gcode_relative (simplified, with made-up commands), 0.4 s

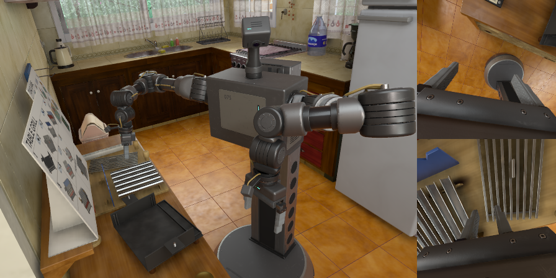R 339 -569 85, 17 -6 -98, -48 -88 -3, 32. L 421 279 205, 5 -4 -100, -23 -97 3, 110. Base. Camera 966 628 785, -64 -62 -45, -67 74 -8

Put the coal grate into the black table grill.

T1 G91 G1 X18.2 Y-71.4 Z-3.5 A-4.1 B-6.3 C-5.6 S31.6
